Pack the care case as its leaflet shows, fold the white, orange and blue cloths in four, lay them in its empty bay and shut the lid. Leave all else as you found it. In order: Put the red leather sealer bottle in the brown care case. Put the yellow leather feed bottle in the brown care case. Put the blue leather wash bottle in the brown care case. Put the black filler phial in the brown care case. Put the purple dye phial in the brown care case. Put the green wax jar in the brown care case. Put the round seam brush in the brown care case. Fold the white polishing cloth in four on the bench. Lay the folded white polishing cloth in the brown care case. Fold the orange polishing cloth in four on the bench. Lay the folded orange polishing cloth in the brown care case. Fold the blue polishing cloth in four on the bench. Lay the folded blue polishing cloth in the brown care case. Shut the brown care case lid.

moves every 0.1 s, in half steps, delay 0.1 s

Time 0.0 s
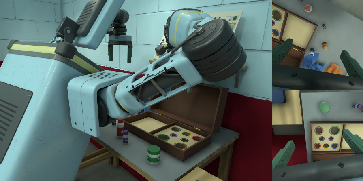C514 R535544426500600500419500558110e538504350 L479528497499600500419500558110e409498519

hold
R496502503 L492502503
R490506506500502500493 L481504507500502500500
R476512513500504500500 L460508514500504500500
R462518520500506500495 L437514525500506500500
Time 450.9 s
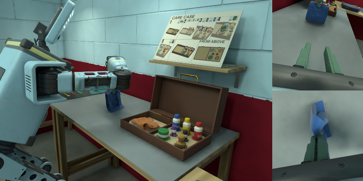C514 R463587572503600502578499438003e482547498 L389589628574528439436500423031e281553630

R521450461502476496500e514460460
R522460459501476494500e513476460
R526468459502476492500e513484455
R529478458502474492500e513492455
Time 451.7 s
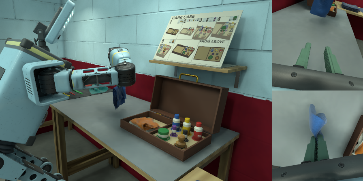C514 R475575555512599508595491471003e488540478 L389589628574528439436500423031e281553630

R531486459501476489500
R531486459502474492500
R531486457502474492500
R530488456502474492500
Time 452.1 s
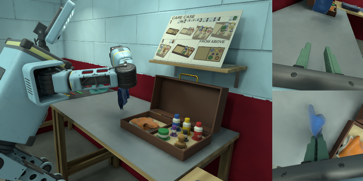C514 R482572545517598512598485489003e489539466 L389589628574528439436500423031e281553630

R529488458502476492500
R531486459502476490500
R531488459501474489500
R533490458501474489500
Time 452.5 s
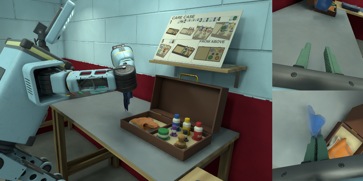C514 R488569537521596517597478507003e489540454 L389589628574528439436500423031e281553630

R537492460501476489500
R540494462502476487500
R542498463500476487500
R545500462501478485500
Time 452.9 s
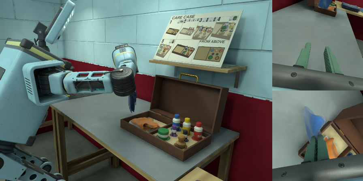C514 R497568528525594522592470524003e487542443 L389589628574528439436500423031e281553630

R547500462501478485500
R547502462501478485500
R546502464499478484500
R546500464499478484500
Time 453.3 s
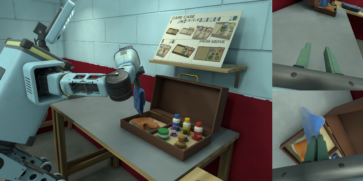C514 R507568520532591527583460539003e483544433 L389589628574528439436500423031e281553630

R546502464501478485500
R548506465501478485500
R549510466501478485500
R551518471501480483500
